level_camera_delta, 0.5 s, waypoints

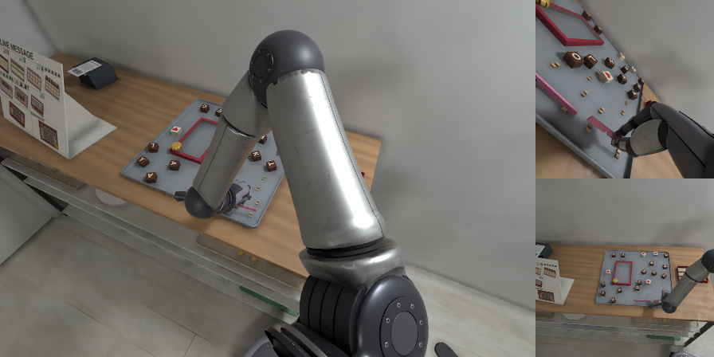R -81 579 373, 4 100 7, 50 -9 86, 0, tips 12 32 105, 14 42 105, 6 36 57, -8 34 52. Base. Head -46 52. Camera 1426, 0 78 62, 100 0 0

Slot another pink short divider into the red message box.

R502489501500500500500t501509497i501494498m500501498r500501498 B500500500
